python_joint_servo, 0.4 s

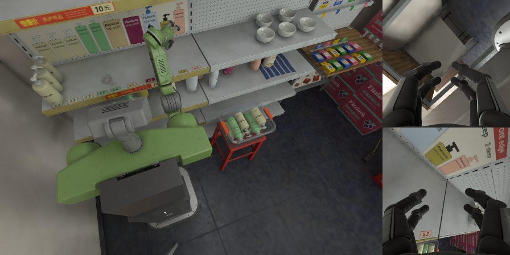R joints 0 35 89 29 11 -121 80, 642 -320 1221, 71 -50 -51, 15 -59 79, 75, tips 19 -46 146, 18 45 147, -18 45 146, -18 -46 146. L joints 1 -23 23 31 116 141 -104, -67 234 452, -97 14 -19, 4 -71 -71, 20, tips 18 18 146, 18 -18 147, -18 -18 147, -18 18 147. Torso joints 518. Base. Camera -269 -109 1863, 45 -16 -88, -34 -94 0
right.servo_j([-0.007, 0.619, 1.560, 0.500, 0.195, -2.115, 1.397])
right.gripper.move(0.075)
right.move_thumb(0.019, -0.046, 0.146)
right.move_index(0.018, 0.045, 0.147)
right.move_middle(-0.018, 0.045, 0.146)
right.move_ring(-0.018, -0.046, 0.146)
left.servo_j([0.018, -0.396, 0.395, 0.538, 2.019, 2.461, -1.809])
left.gripper.move(0.020)
left.move_thumb(0.018, 0.018, 0.146)
left.move_index(0.018, -0.018, 0.147)
left.move_middle(-0.018, -0.018, 0.147)
left.move_ring(-0.018, 0.018, 0.147)
torso.move(0.518)
base.move(0.000, 0.000, 0.000)

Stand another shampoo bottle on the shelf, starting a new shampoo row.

right.servo_j([0.020, 0.637, 1.496, 0.574, 0.223, -2.158, 1.380])
right.gripper.move(0.083)
right.move_thumb(0.019, -0.051, 0.146)
right.move_index(0.018, 0.051, 0.147)
right.move_middle(-0.018, 0.051, 0.146)
right.move_ring(-0.018, -0.051, 0.146)
left.servo_j([0.017, -0.404, 0.405, 0.540, 2.015, 2.468, -1.814])
left.gripper.move(0.019)
left.move_index(0.018, -0.017, 0.146)
left.move_ring(-0.018, 0.018, 0.146)
torso.move(0.517)
